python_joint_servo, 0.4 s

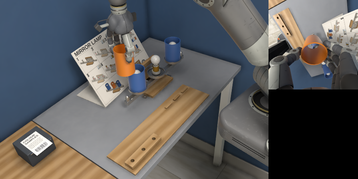R joints -59 32 -57 89 2 86 -10, 600 184 326, 4 -1 -100, 96 -28 4, 74, tips 0 -47 176, 30 41 178, 0 50 178, -30 41 178. Torso joints 815. Base. Camera -240 796 948, 62 -48 -62, -66 -74 -9
arm.servo_j([-1.036, 0.558, -0.991, 1.553, 0.040, 1.492, -0.171])
arm.gripper.move(0.074)
arm.move_thumb(0.000, -0.047, 0.176)
arm.move_index(0.030, 0.041, 0.178)
arm.move_middle(0.000, 0.050, 0.178)
arm.move_ring(-0.030, 0.041, 0.178)
torso.move(0.815)
base.move(0.000, 0.000, 0.000)

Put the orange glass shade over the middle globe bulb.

arm.servo_j([-0.864, 0.553, -0.997, 1.570, 0.047, 1.480, -0.350])
arm.gripper.move(0.059)
arm.move_thumb(0.000, -0.032, 0.173)
arm.move_index(0.030, 0.036, 0.177)
arm.move_middle(0.000, 0.033, 0.176)
arm.move_ring(-0.030, 0.037, 0.177)
